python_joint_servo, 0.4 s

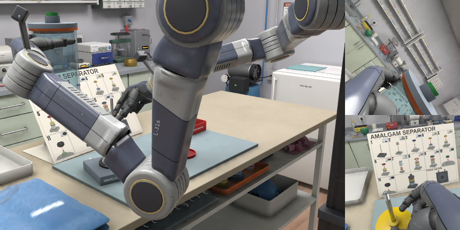R joints 37 67 -103 90 17 -44 122, 600 -48 190, 27 59 -76, 91 -41 1, 18, tips 16 23 124, 16 68 125, 7 44 66, -10 42 59, -22 41 53. L joints 16 19 6 103 73 -58 38, 560 175 426, 34 -93 12, -94 -34 0, 94, tips 15 7 125, 20 -101 125, 4 -102 126, -13 -102 122, -28 -103 103. Torso joints 735. Base. Camera -280 663 515, 65 -70 -28, -73 -68 0
right.servo_j([0.654, 1.169, -1.798, 1.569, 0.300, -0.775, 2.122])
right.gripper.move(0.018)
right.move_thumb(0.016, 0.023, 0.124)
right.move_index(0.016, 0.068, 0.125)
right.move_middle(0.007, 0.044, 0.066)
right.move_ring(-0.010, 0.042, 0.059)
right.move_little(-0.022, 0.041, 0.053)
left.servo_j([0.282, 0.323, 0.105, 1.801, 1.280, -1.016, 0.662])
left.gripper.move(0.094)
left.move_thumb(0.015, 0.007, 0.125)
left.move_index(0.020, -0.101, 0.125)
left.move_middle(0.004, -0.102, 0.126)
left.move_ring(-0.013, -0.102, 0.122)
left.move_little(-0.028, -0.103, 0.103)
torso.move(0.735)
base.move(0.000, 0.000, 0.000)

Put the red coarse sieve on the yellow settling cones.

right.servo_j([0.945, 1.232, -1.916, 1.703, 0.326, -0.634, 2.069])
right.gripper.move(0.024)
right.move_thumb(0.015, 0.019, 0.124)
right.move_index(0.016, 0.074, 0.125)
right.move_middle(0.007, 0.044, 0.073)
right.move_ring(-0.010, 0.040, 0.064)
right.move_little(-0.021, 0.039, 0.058)
left.servo_j([0.282, 0.323, 0.105, 1.800, 1.282, -1.014, 0.661])
left.gripper.move(0.079)
left.move_thumb(0.016, -0.031, 0.126)
left.move_index(0.021, -0.084, 0.129)
left.move_middle(0.004, -0.090, 0.127)
left.move_ring(-0.012, -0.096, 0.123)
left.move_little(-0.028, -0.104, 0.103)
